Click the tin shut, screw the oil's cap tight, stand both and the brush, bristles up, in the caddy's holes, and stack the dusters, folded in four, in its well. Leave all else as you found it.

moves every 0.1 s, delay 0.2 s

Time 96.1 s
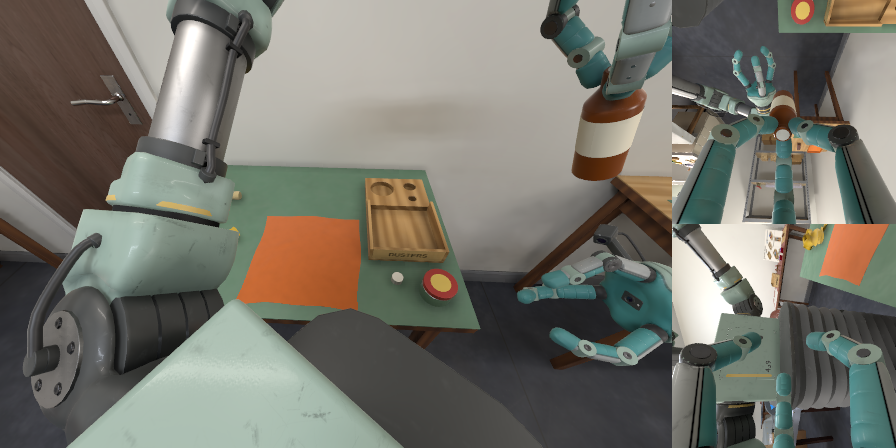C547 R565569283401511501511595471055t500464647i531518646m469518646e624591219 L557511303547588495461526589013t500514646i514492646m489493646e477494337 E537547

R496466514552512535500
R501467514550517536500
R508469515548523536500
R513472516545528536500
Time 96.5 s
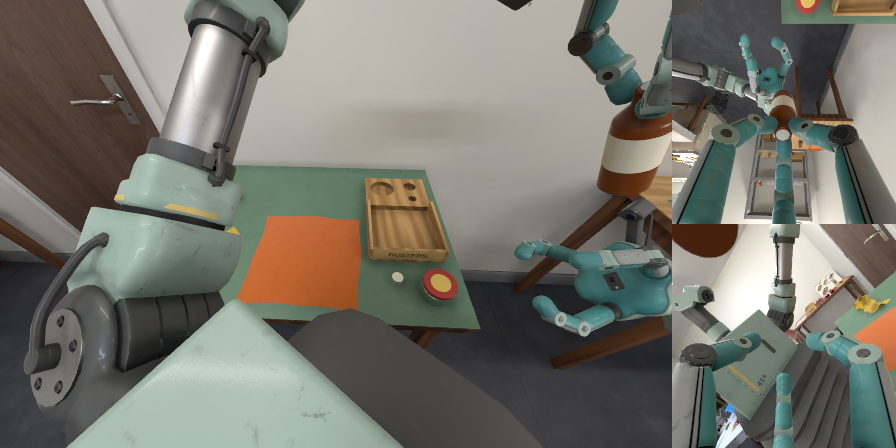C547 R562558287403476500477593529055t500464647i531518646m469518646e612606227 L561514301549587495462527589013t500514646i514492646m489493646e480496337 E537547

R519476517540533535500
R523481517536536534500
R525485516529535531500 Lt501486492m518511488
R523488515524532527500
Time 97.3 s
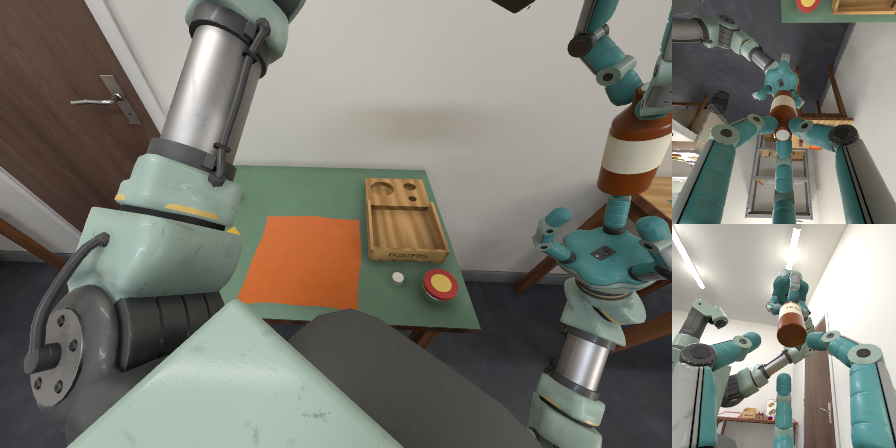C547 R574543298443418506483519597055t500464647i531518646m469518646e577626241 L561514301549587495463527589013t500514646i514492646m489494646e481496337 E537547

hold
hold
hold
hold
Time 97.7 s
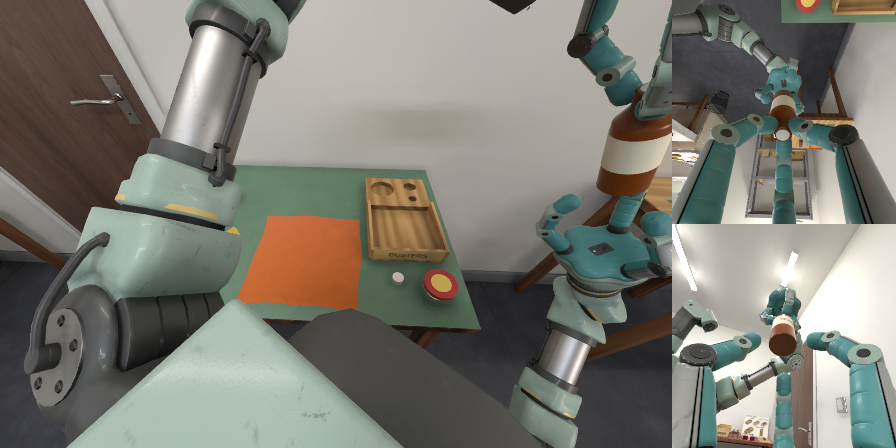C547 R577542299451413506491512599055t500464647i531518646m469518646e572627243 L561514301549587494463527589013t500514646i514492646m489494646e481496337 E537547

hold
hold
R498498498
hold
R498498498
R499498498
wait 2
L504508498501499499500
L509518498501499498500
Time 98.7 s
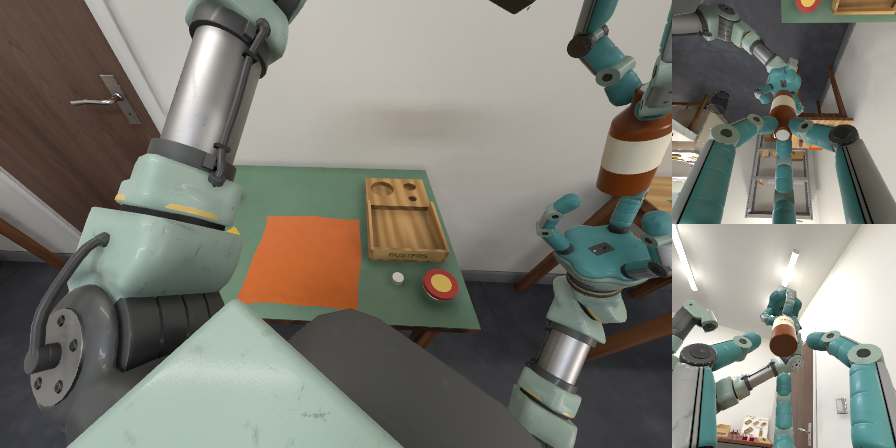C547 R576542299451413506491512599055t500464647i531518646m469518646e572627243 L561514301549587494463527589013t500514646i514492646m489494646e481496337 E537547

L514528497501499498500
L517531497
L517531497
L515526497
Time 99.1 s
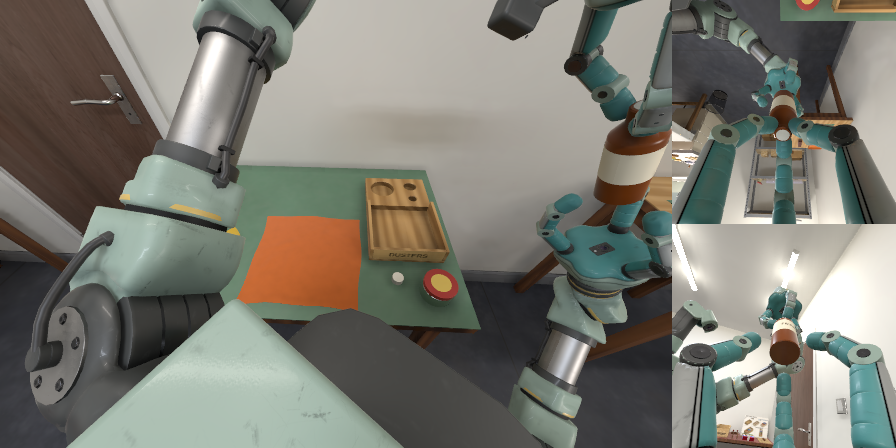C547 R576542299451413506491512599055t500464647i531518646m469518646e572627243 L563519301550586496462526589013t500514646i514492646m489494646e482499338 E537547

L510518497
hold
hold
hold
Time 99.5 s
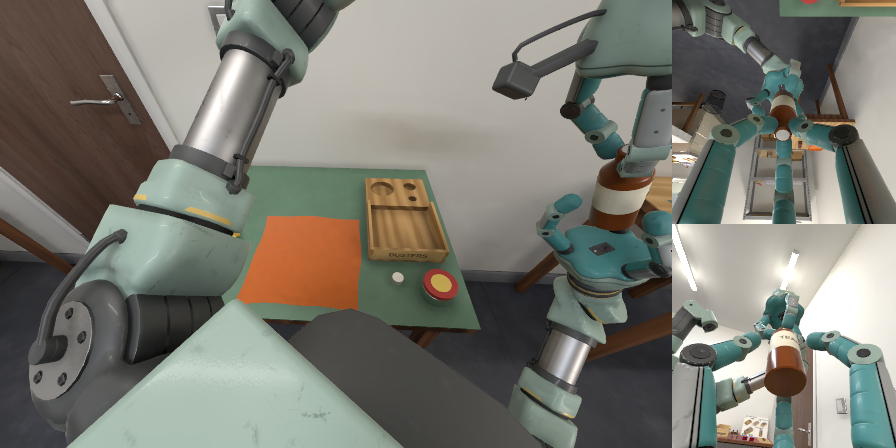C547 R576542299451413506491512599055t500464647i531518646m469518646e572627243 L568528300551586496462527589013t500514646i514492646m489494646e486503340 E537547

hold
Rt500504500i497498500m503498500
Rt500505500i496498500m504498500
Rt500505500
Rt500505500i496498500m504498500
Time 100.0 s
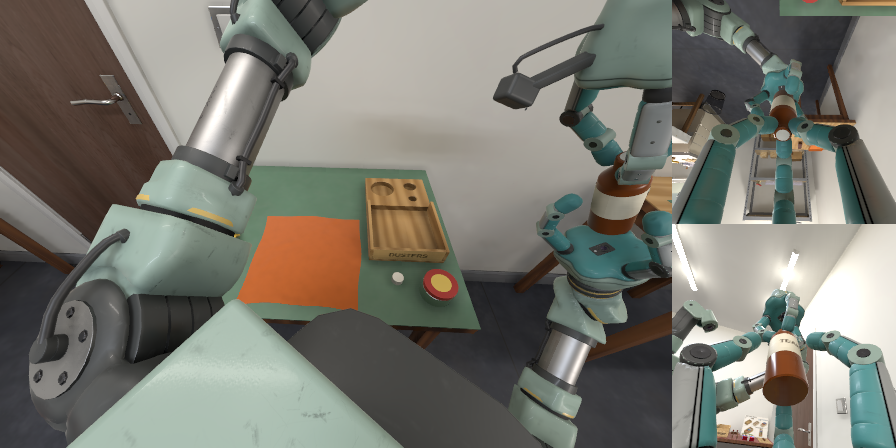C547 R576542299451413506491512599054t500465647i530517646m470517646e572627243 L569529300551586496462527589013t500514646i514492646m489494646e487504340 E537547

Rt500505500i496498500m504498500
Rt500505500
Rt500505500i496498500m504498500
Rt500505500i497498500m503498500
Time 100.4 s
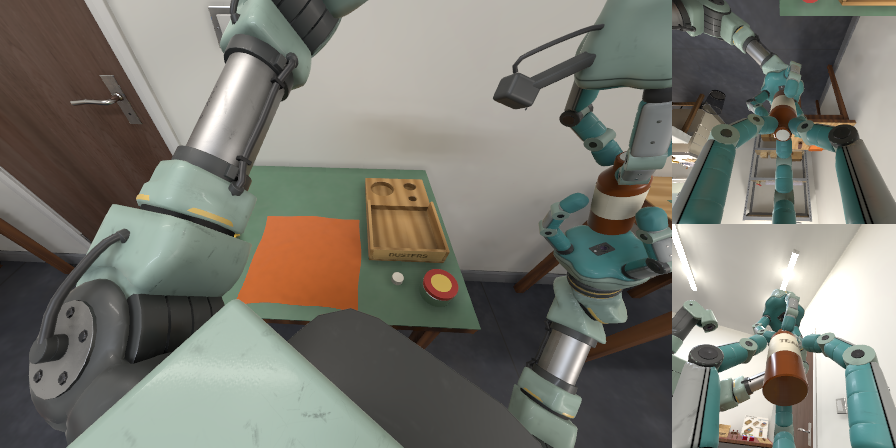C547 R576542299451413506491512599042t500471647i526515646m474515646e572627243 L569529300551586496462527589013t500514646i514492646m489494646e487504340 E537547

Rt500505500i497498500m503498500
Rt500505500i497498500m504498500
Rt500499500i496498500m499500500
Rt500505498i495497498m506496498
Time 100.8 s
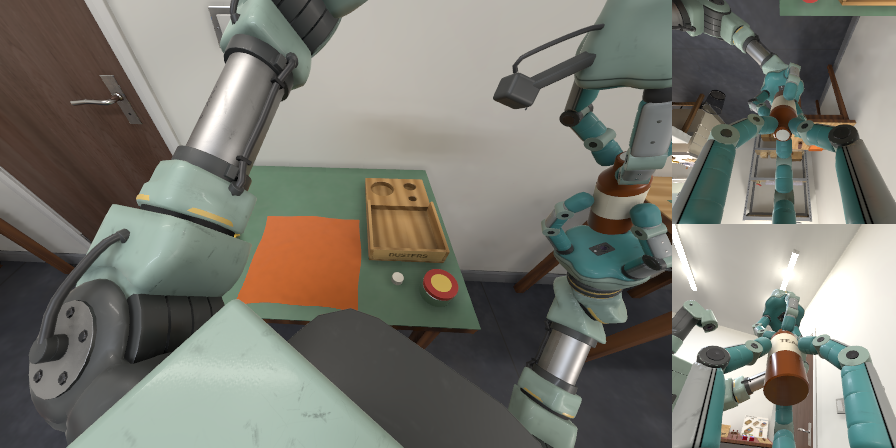C547 R576542299451413506491512599033t500477647i522513646m478513647e572627243 L569529300551586496462527589013t500514646i514492646m489494646e487504340 E537547

Rt500514494i484491492m517490492
Rt500519491i480489489m522488488
Rt500517492m521488489
Rm520488489
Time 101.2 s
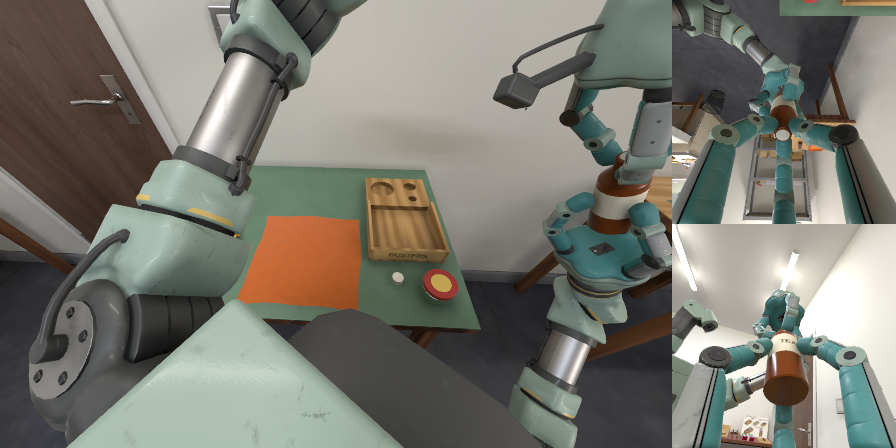C547 R576542299451413506491512599030t500478647i520512646m479512646e572627243 L569529300551586496462527589013t500514646i514492646m489494646e487504340 E537547

Ri481488490
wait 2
Lt501493497i490505495m509505495
Lt500499500i499500500m501500500
Lt500501500i501499500m499499500
Lt500503500i502499500m498499500
Lt500504499i503498499m497499499
Lt500508500i507496500m491495500
Lt500512500i510494500m488493500
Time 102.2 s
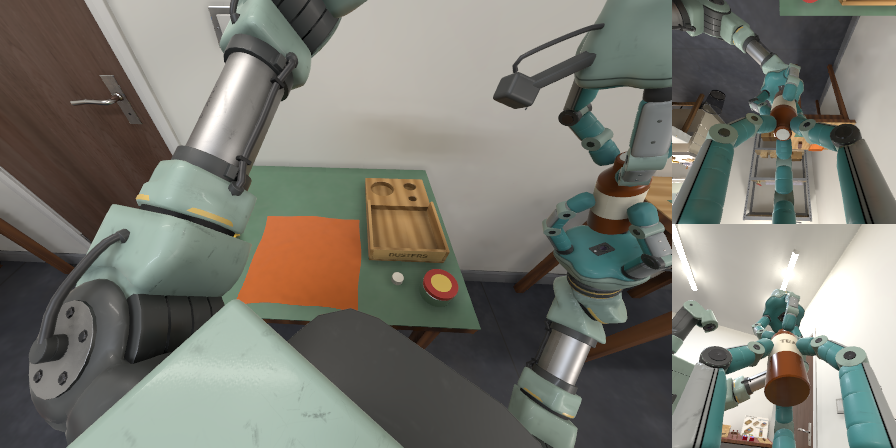C547 R576542299451413506491512599029t500479646i520512646m479512646e572627243 L569529300551586496462527589018t500517646i516491646m487492647e487504340 E537547

Li507495501
hold
Li502499500
Li501500500
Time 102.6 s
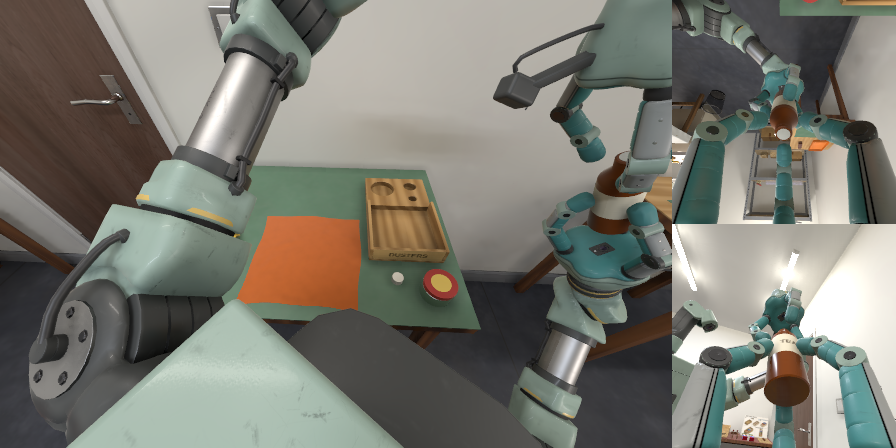C547 R576542299451413506491512599029t500479646i520512646m479512646e572627243 L569528300551586496462527589041t500529646i525486646m476486646e487504340 E537547

Li501500500
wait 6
L496494499
L491485500
L481484504500499501500
L470492512500497503500
L462510520500496506500
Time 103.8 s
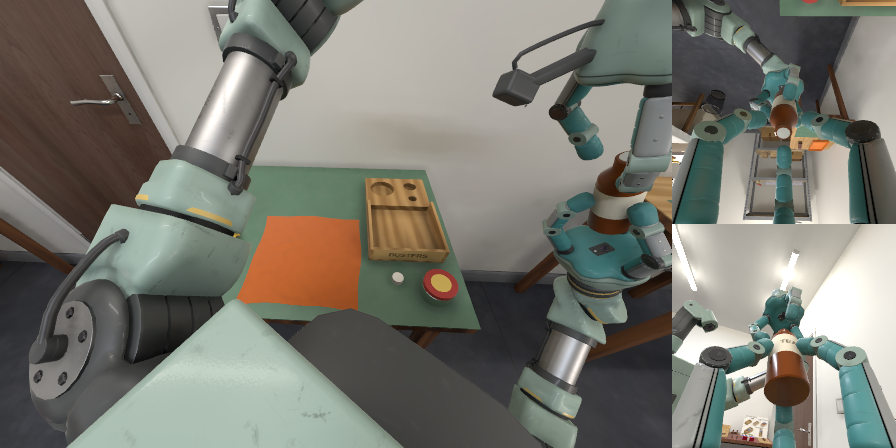C547 R576542299451413506491512599029t500479646i520512646m479512646e572627243 L568527300551586496462527589043t500529646i526485646m474485647e486503340 E537547

L458528526499495508500
L459542529499495510500
L460550530499494510500
L463554528499493511500
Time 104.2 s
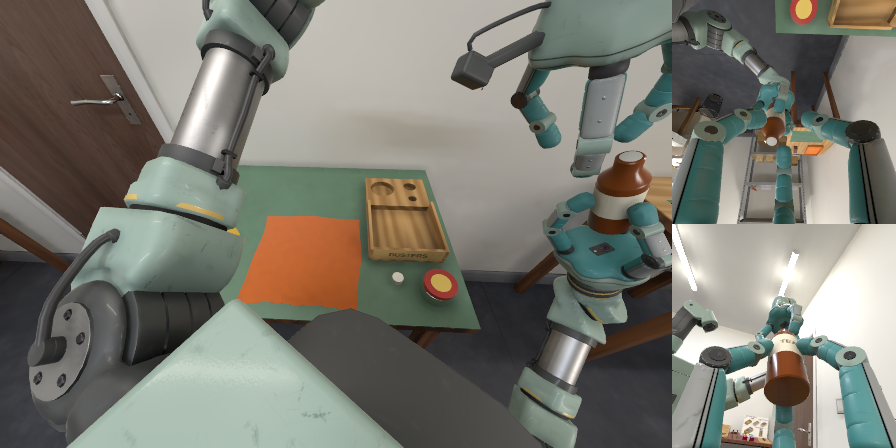C547 R576542299451413506491512599029t500479646i520512646m479512646e572627243 L558528305547588497458525587043t500529646i526485646m474485647e478504343 E537547

L466558525499493511500
L472562520499493512500
L478566516499493513500
L484569513499492513500
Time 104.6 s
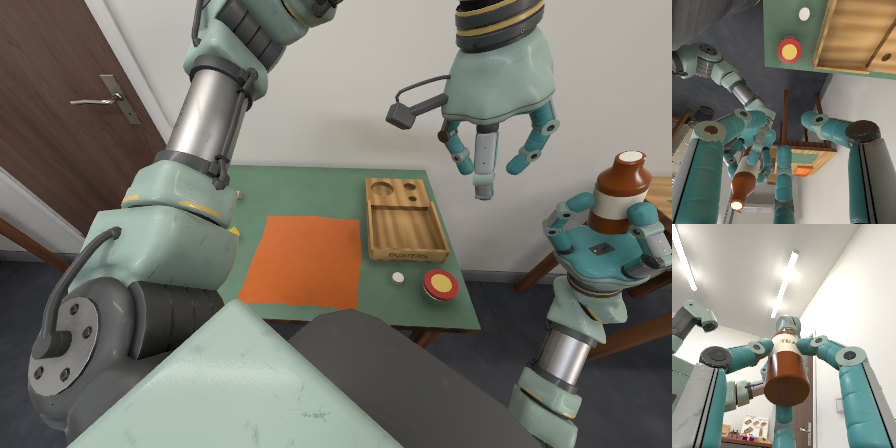C547 R576542299451413506491512599029t500479646i520512646m479512646e572627243 L546545315537593499449521584043t500529646i526485646m474485647e468513349 E537547

L488570510499492513500
L491571507499492513500
L493572505499492513500
L495573504499492512500
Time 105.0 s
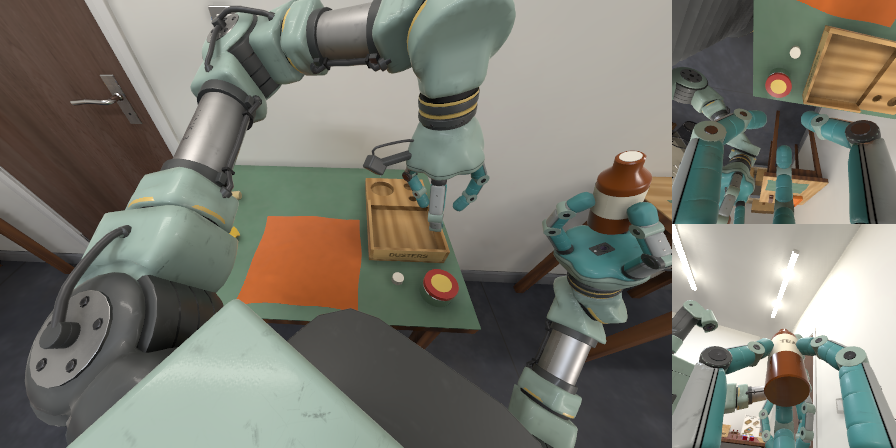C547 R576542299451413506491512599029t500479646i520512646m479512646e572627243 L540566320524597500440515579043t500529646i526485646m474485647e467523353 E537547

L496573503499492512500
L497571503499493512500
L497568502500494511500
L497560503500495508500
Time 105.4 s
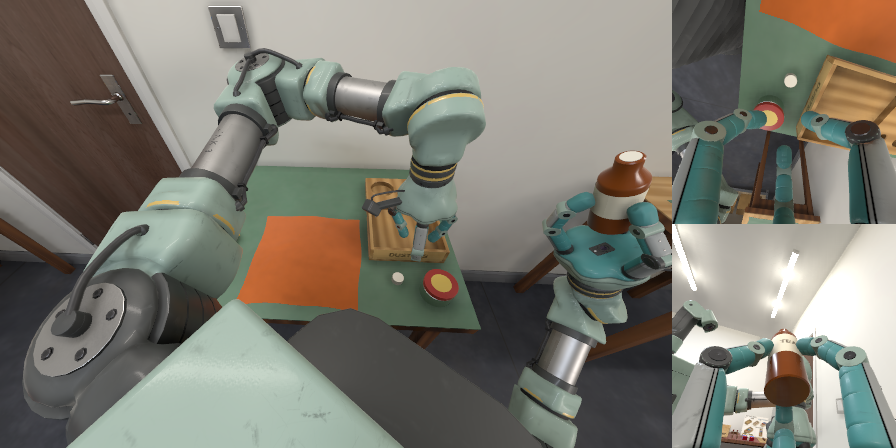C547 R576542299451413506491512599029t500479646i520512646m479512646e572627243 L538589322511599500432507573043t500529646i526485646m474485647e471534356 E537547

L496547502
L495532502
L496517501
hold
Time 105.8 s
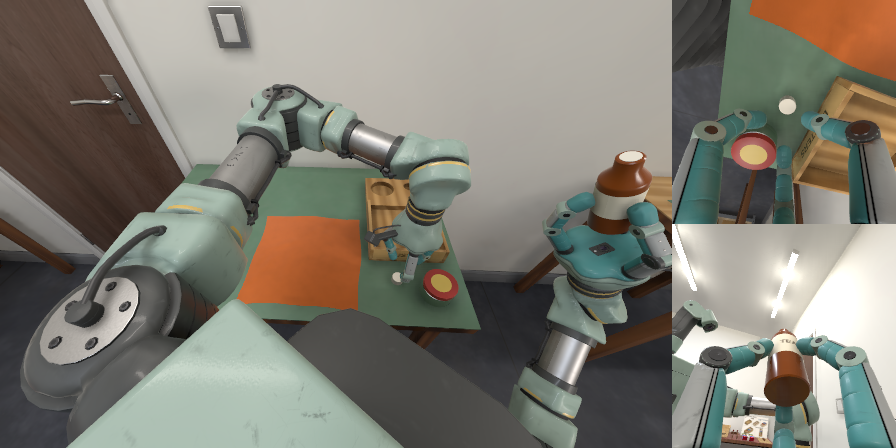C547 R576542299451413506491512599029t500479646i520512646m479512646e572627243 L537609323501600500428501569043t500529646i526485646m474485647e475545356 E537547

hold
hold
L500499499
hold
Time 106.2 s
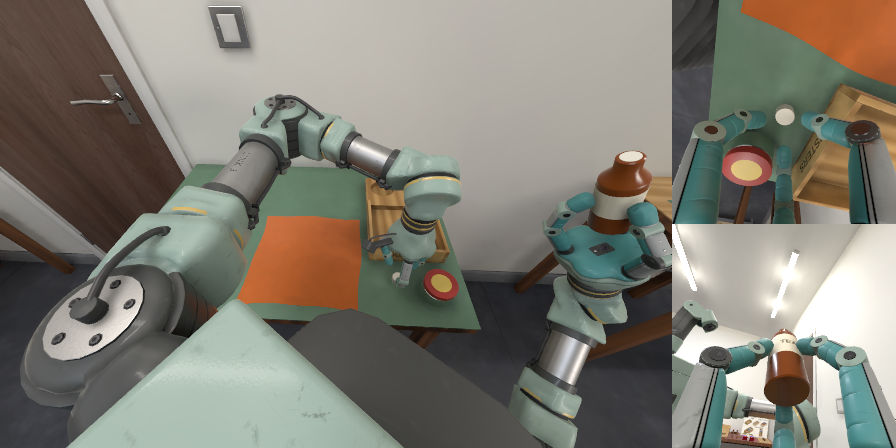C547 R576542299451413506491512599029t500479646i520512646m479512646e572627243 L536614323500600500427500569043t500529646i526485646m474485647e475548357 E537547

L500502500
L501509500
L501517501
L501522501e504511499
L501523501e503513499
L501520500
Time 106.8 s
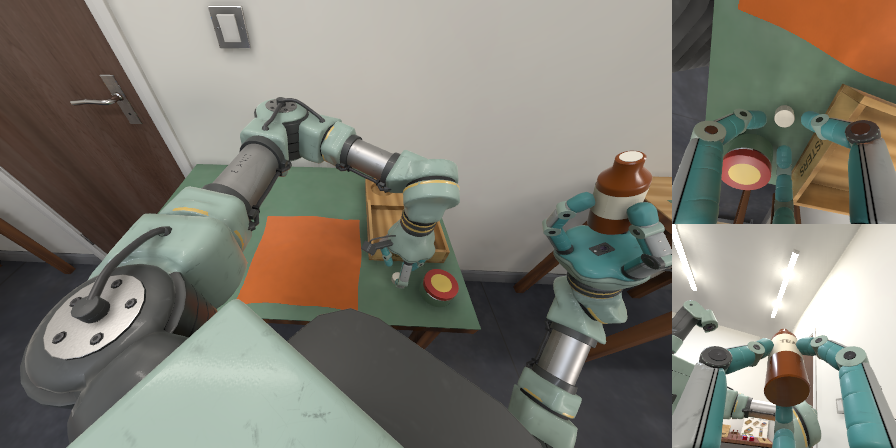C547 R576542299451413506491512599029t500479646i520512646m479512646e572627243 L536616324500600500427500569043t500529646i526485646m474485647e475550357 E537547

L500515499500500500500
hold
L499504499
hold
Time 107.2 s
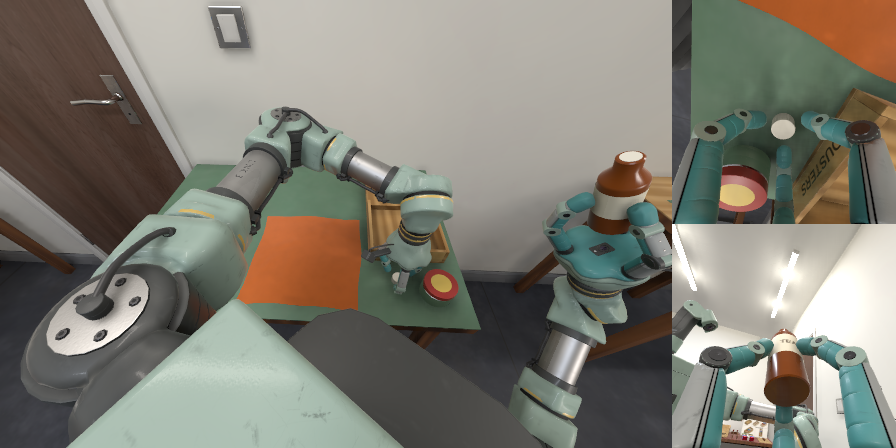C547 R576542299451413506491512599029t500479646i520512646m479512646e572627243 L537623324500600500427500569043t500529646i526485646m474485647e475553356 E537547

Ri481488489m519487490
hold
hold
Lt500496500i496502500m504502500
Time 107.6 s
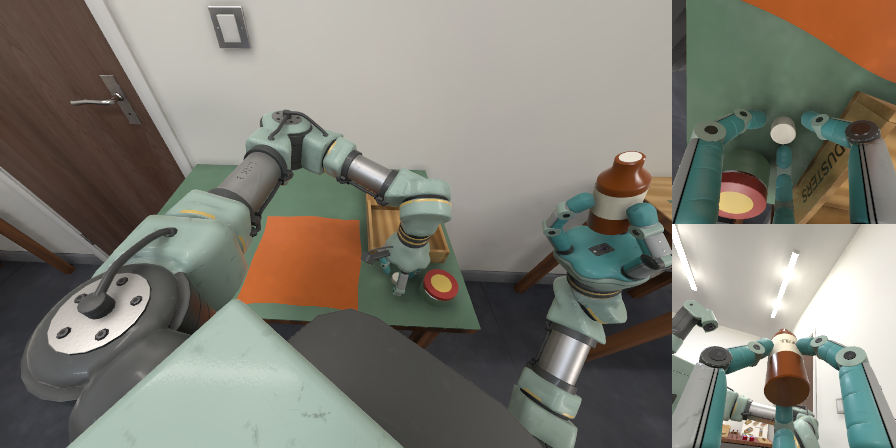C547 R576542299451413506491512599029t500479646i520512646m479512646e572627243 L536624324500600500427500569043t500529646i526485646m474485647e475554356 E537547

hold
Li496502500m504502500
Lt500496500i496502500m504502500
Li496502500m504502500
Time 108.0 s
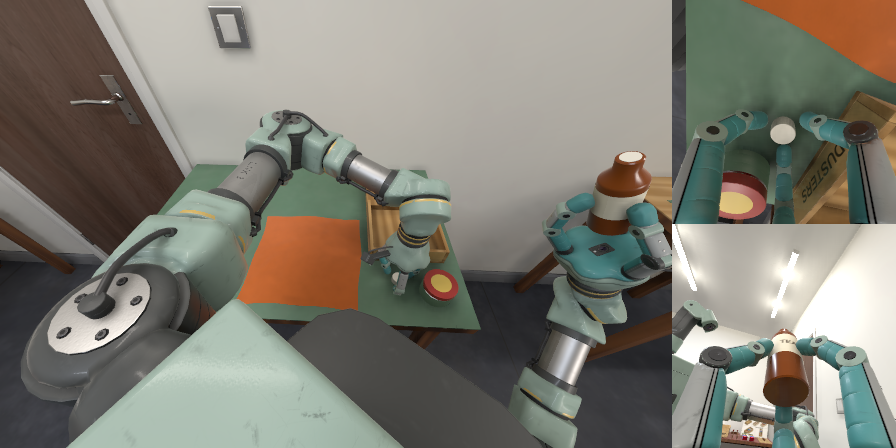C547 R576542299451413506491512599029t500479646i520512646m479512646e572627243 L536625324500600500427500569038t500527646i523486646m477487647e475554356 E537547

Lt500496500i496502500m504502500
Lt500496500i496502500m504503500
Li496502500m504503500
Lt500496501i496502500m504503500
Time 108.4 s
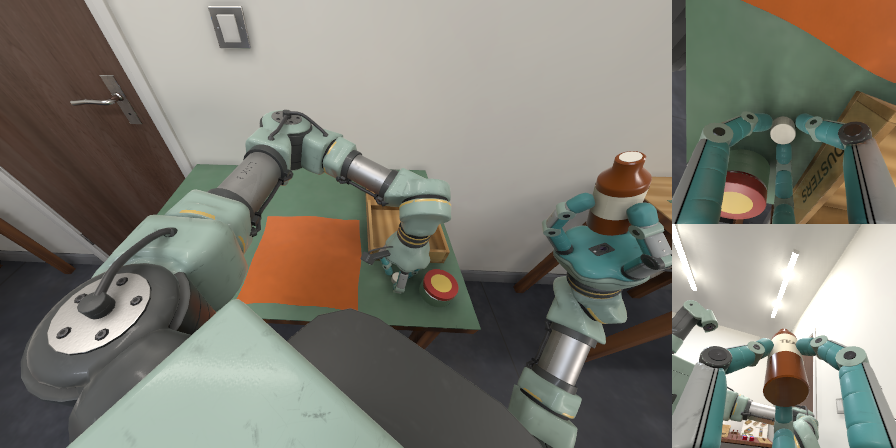C547 R576542299451413506491512599029t500479646i520512646m479512646e572627243 L536625324500600500427500569029t500523646i519489646m481489647e475554356 E537547

Lt500501500i499501499m501500499
Lt500492496i489507494m512506494
Lt500483491i479513486m522512486
Lt500477488i472516481m528516481
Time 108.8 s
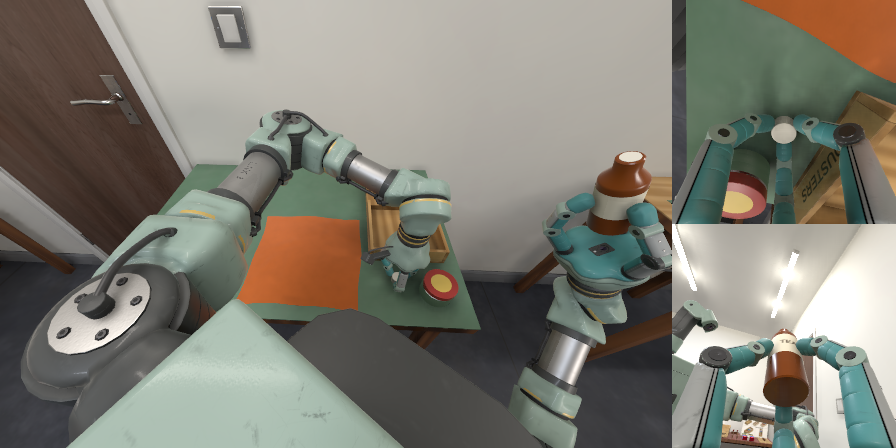C547 R576542299451413506491512599029t500479646i520512646m479512646e572627243 L536624324500600500427500569024t500520647i517490647m483490647e475554356 E537547

hold
L500492499m525515482
L500481499i474516482
L500465498
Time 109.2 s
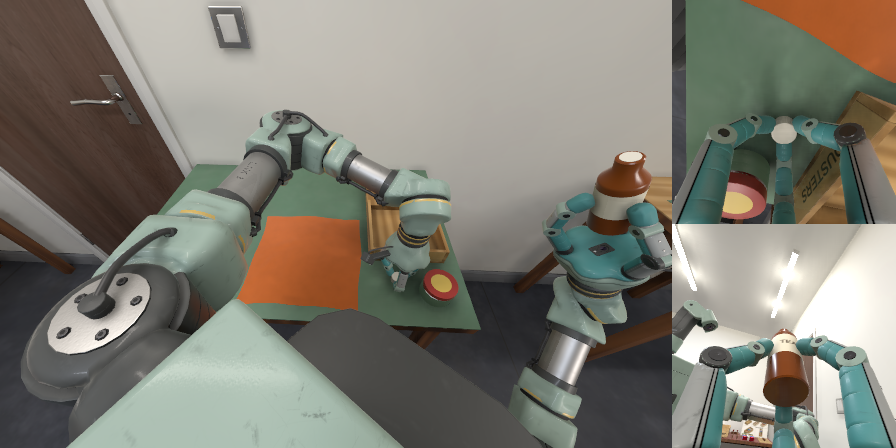C547 R576542299451413506491512599029t500479646i520512646m479512646e572627243 L536624324500600500427500569020t500519646i515491645m485492645e475554356 E537547

L501449497
L503437495500500498500
L505430492500500496500
L508427488499500493500
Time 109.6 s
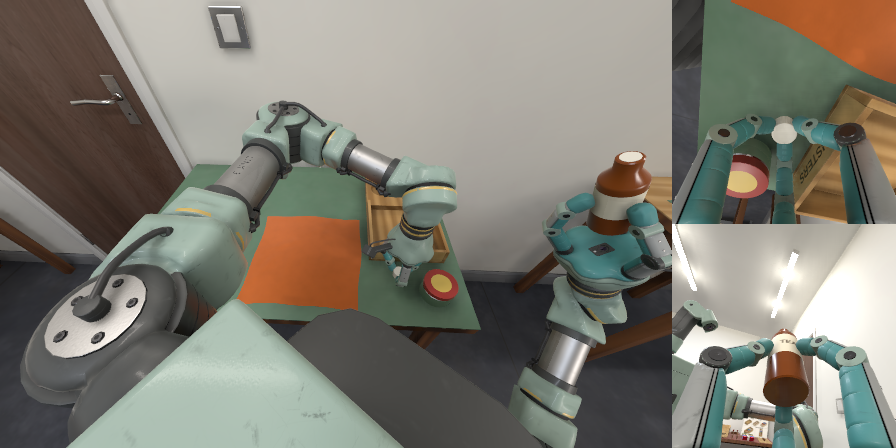C547 R576542299451413506491512599029t500479646i520512646m479512646e572627243 L537616324500600500427500569020t500519646i515491645m485492645e475549356 E537547

L511426485499500491500
L512426483499500490500
L513426482499500490500
L513427481499500489500
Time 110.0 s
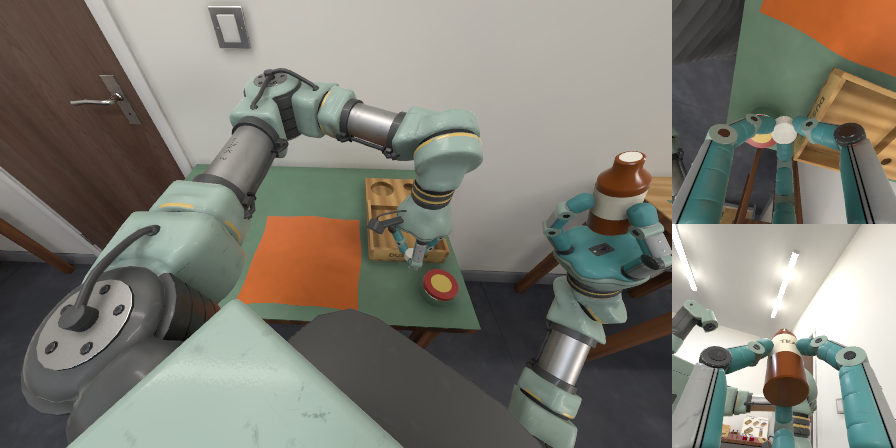C547 R576542299451413506491512599029t500479646i520512646m479512646e572627243 L539595322507600500427505569020t500519646i515491645m485492645e474537356 E537547

L514427481499500489500e501462489
L514427481499500489500t500479488i475517482m526513483
L514427481499501489500
L514427481499501488500
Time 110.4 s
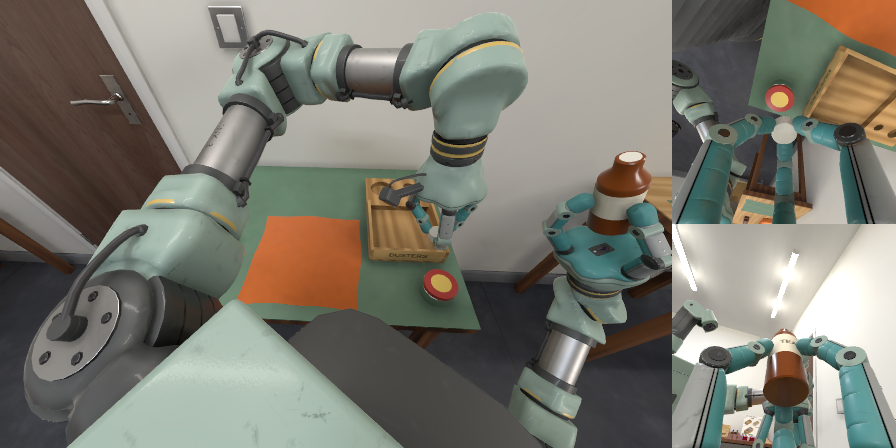C547 R576542299451413506491512599029t500479646i520512646m479512646e572627243 L544572316518598499428514568020t500519646i515491645m485492645e475526353 E537547

L514427481499500488500
L514427480499500488500
L514428480499500488500
L514428480499500488500
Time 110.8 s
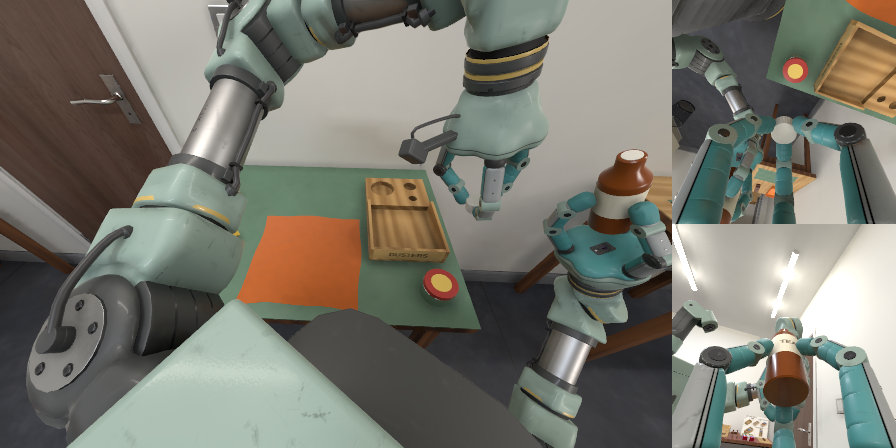C547 R576541299451413506491512599029t500479646i520512646m479512646e572627243 L549549311530595498431523569020t500518645i516491645m486492645e475514349 E537547

Rt500515493i482487489m520488489 L514428480499500488500
L516436481499500489500
L520451482500500490500
L522472485500500492500
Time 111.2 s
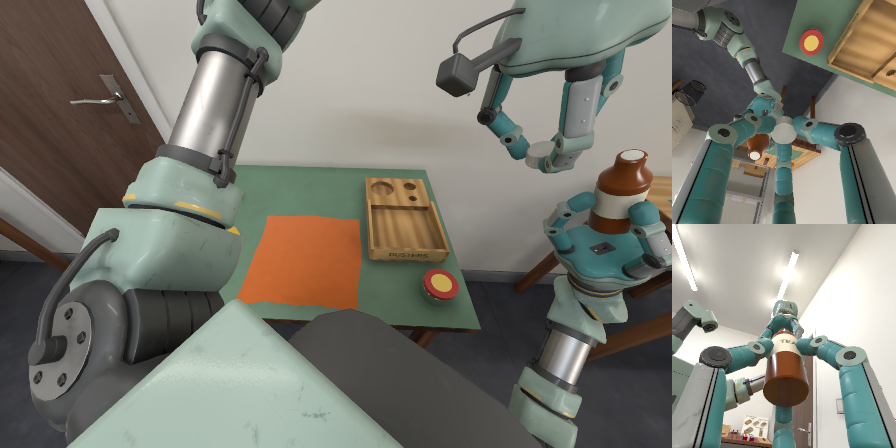C547 R576541299451413506491512599029t500479646i520512646m479512646e572627243 L553527305542591497434533568020t500518645i516491645m486492645e477503343 E537547

L521494490
L516506494
hold
hold
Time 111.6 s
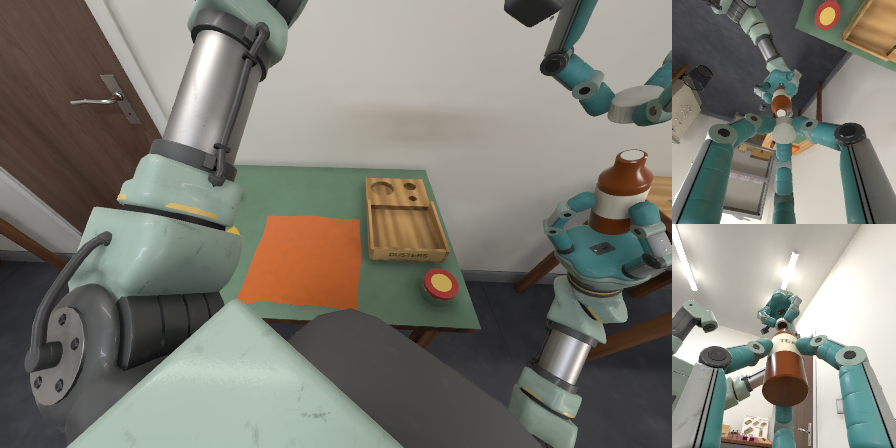C547 R576541299451413506491512599029t500478646i520511645m479512646e572627244 L560515301550587496438539568020t500518645i516491645m486492645e481497338 E537547

L500501498500500499500
hold
hold
hold
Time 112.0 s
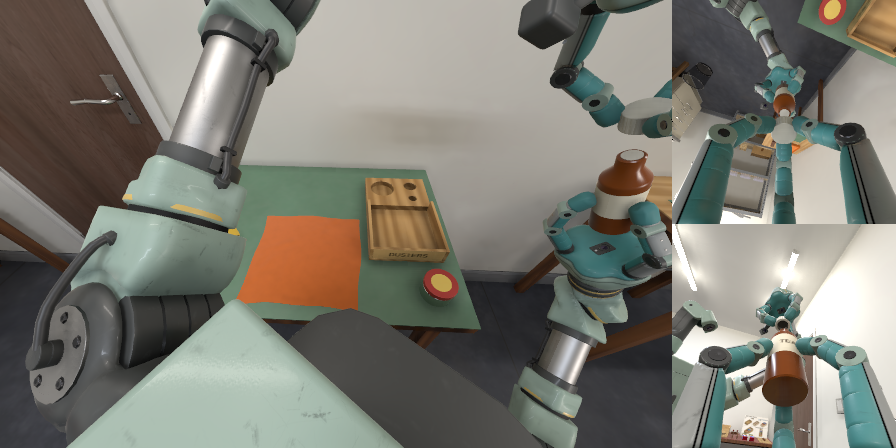C547 R576541299451413506491512599029t500478646i520511645m479512646e572627243 L562518300551586496438539568020t500518645i516491645m486492645e482499338 E537547

L506506501498501500500t500479488i475518482m525514483
L511513502497502501500
Ri481489490m519488490 L515518501497502501500
L514519500497502501500
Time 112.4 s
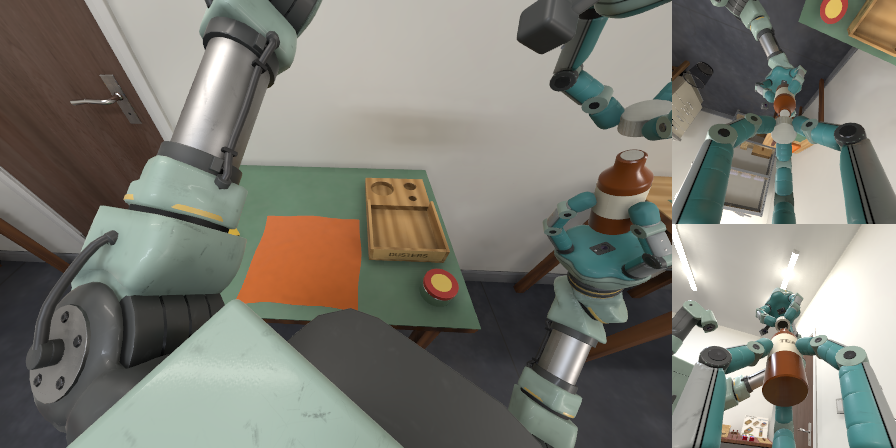C547 R576541299451413506491512599029t500478646i520511645m479512646e572627243 L563518300551586495438540568020t500518645i516491645m486492645e483499339 E537547

L511516499
L508513498
L506510498
L505509498
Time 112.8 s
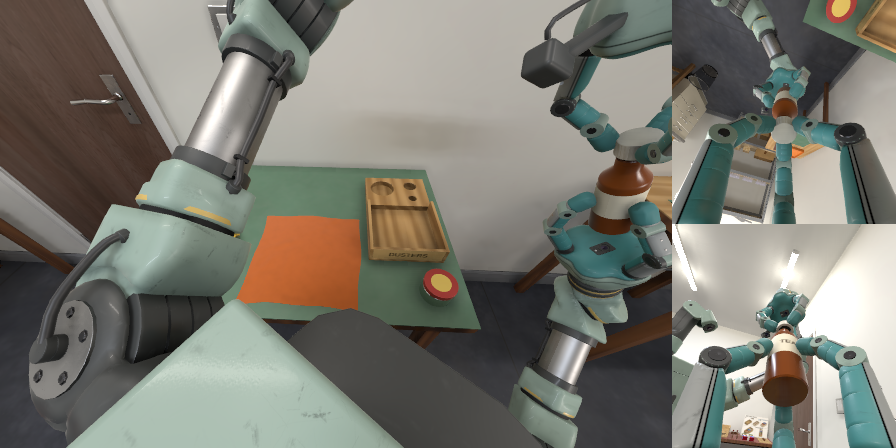C547 R576542299451413506491512599029t500478646i520511646m479512646e572627243 L567524300550586492439542568020t500518645i516491645m486492645e486504340 E537547

Rt500518492i479487488m522487488 L505508498
Rt500520490i476485485m524485485
Rt500522489i474484483m527484483
Rm526484484
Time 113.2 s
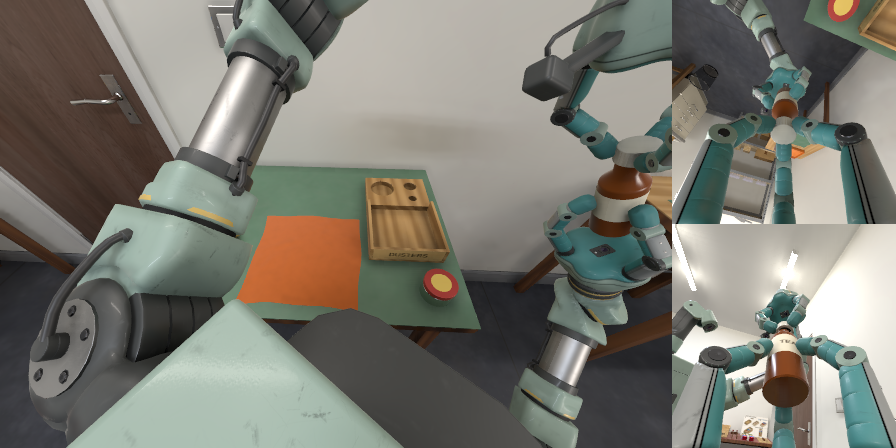C547 R577543299451413506491512599029t500478646i520511645m479512645e572627243 L569526300550586491439542568019t500518645i516491645m486491645e487505341 E537547

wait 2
L501501500
L501499501
L502498500
L502499498
L502500496
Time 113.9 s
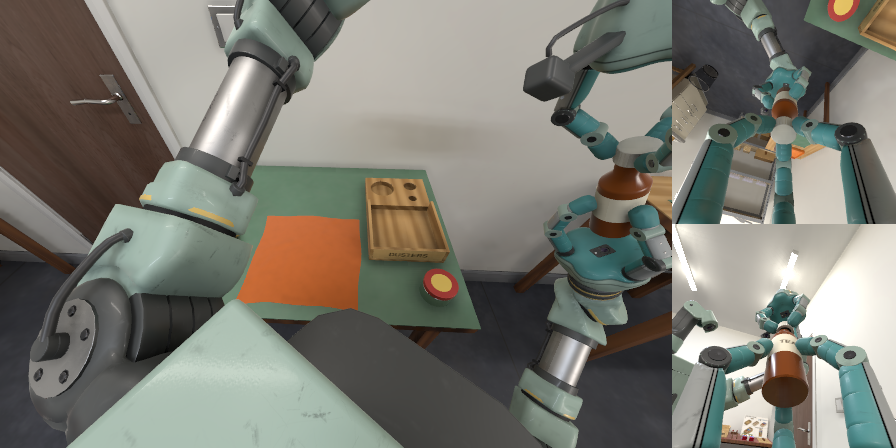C547 R577543299451413506491512599029t500478646i520511645m480511645e572627243 L569526301550586491439542568019t500518645i516491645m486491645e487505341 E537547

L501501495i475518482m524515483
L499502495
L498503496
L497503497
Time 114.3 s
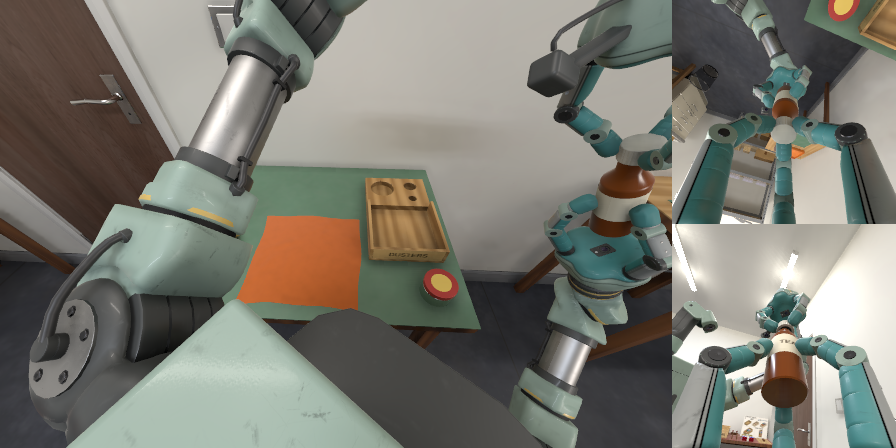C547 R577542299451413506491512599029t500478646i520511645m480511645e572627243 L569525300550586491439542568019t500518645i516491645m486492645e488505340 E537547

L497504498
L497504500
L498504501
L499503503
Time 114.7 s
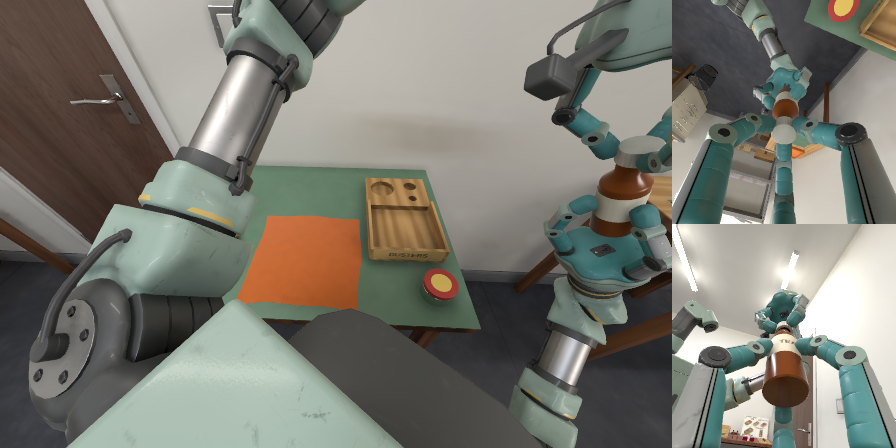C547 R577542299451413506491512599029t500478646i520511645m480511645e572627243 L568526300550586492439542568019t500518645i516491645m485492645e487505341 E537547

L501502503
L502501503
L503501502
L503502499
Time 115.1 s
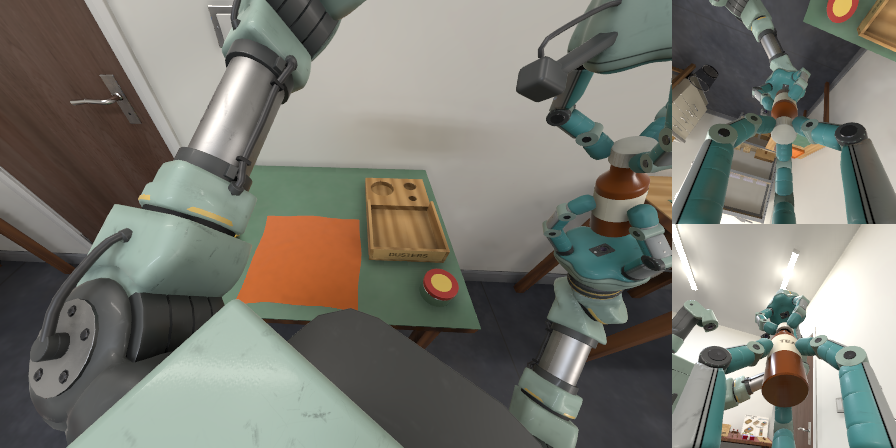C547 R577542299451413506491512599029t500478646i520511645m479511645e572627243 L568526301550586491440542568019t500518645i516491645m485492645e487505341 E537547

L503503496
L503504496
L503505496
hold
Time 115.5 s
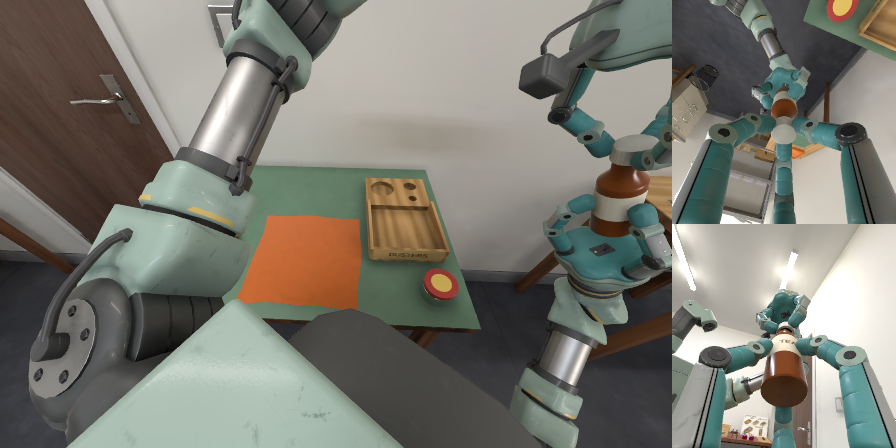C547 R577542299451413507491512599029t500478646i520511645m480511645e572627243 L568526301550586491439542568019t500518645i516491645m485492645e487505341 E537547

hold
hold
L502501501
L502498502
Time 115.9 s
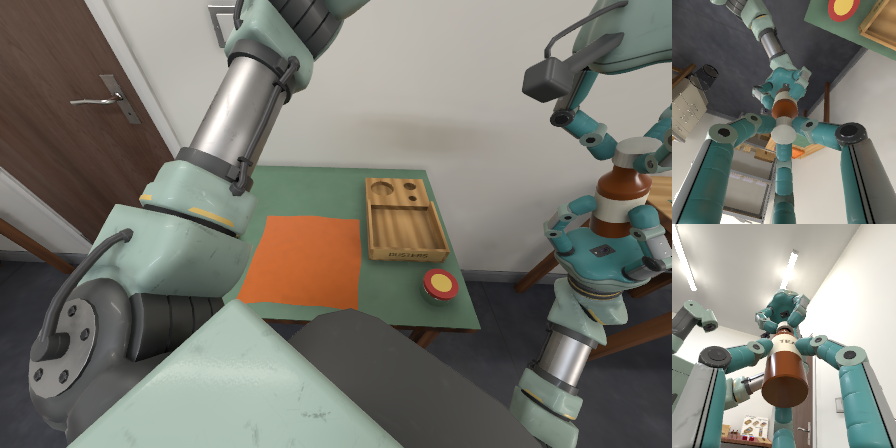C547 R577543299451413506491512599029t500478646i520511645m480511645e572627243 L569526300550586491439542568019t500518645i516491645m485492645e487505341 E537547

L503498501
L503498498
L502500495
L501501493
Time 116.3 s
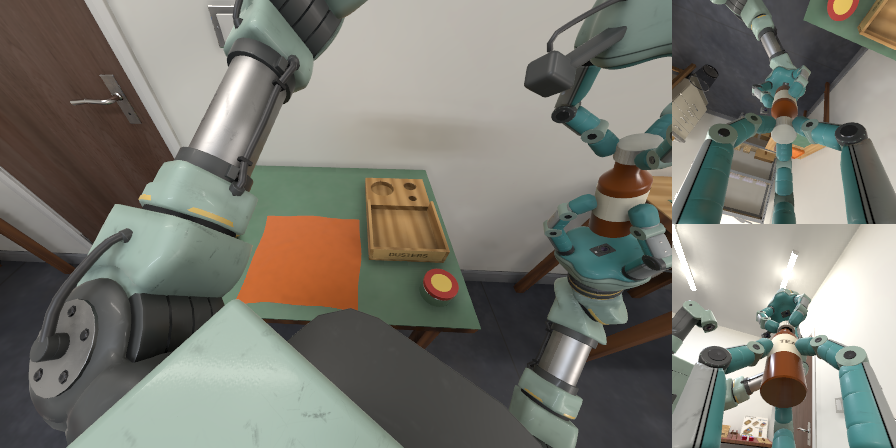C547 R577542299451413507491512599029t500478646i520511645m480511645e572627243 L569525301550586491439542568019t500518645i516491645m486492645e487505341 E537547

L499502493
L497503494
L496504496
Rt500523488i475485484 L496504499
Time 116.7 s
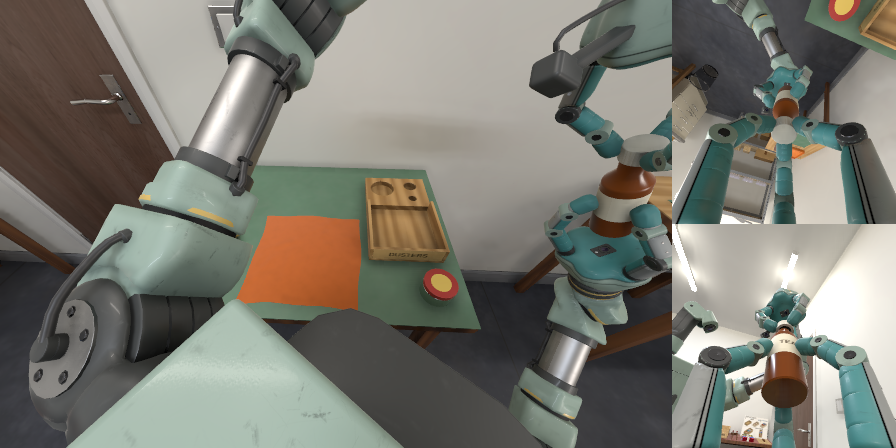C547 R577542298451413506491512599029t500478646i520511645m480511645e572627243 L569525300550586492439542568019t500519645i516491645m485492645e488505340 E537547

L496505501
L497504503
L499503504
L501502504
